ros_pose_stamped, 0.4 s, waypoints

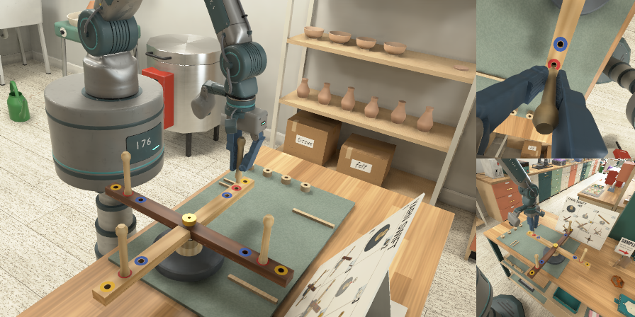R 522 -67 158, 2 1 -100, -100 0 -2, 12. Base. Camera 964 -811 654, -45 75 -48, 84 54 8
pose: {position: {x: 0.5220, y: -0.0674, z: 0.1578}, orientation: {x: -0.707, y: 0.707, z: -0.006, w: 0.010}}
gripper: {position: 0.0124}
base: {forward: 0.0000, left: 0.0000, turn_left: 0.000}

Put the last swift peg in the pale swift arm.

pose: {position: {x: 0.5221, y: -0.0708, z: 0.1447}, orientation: {x: -0.710, y: 0.704, z: -0.005, w: 0.006}}
gripper: {position: 0.0005}
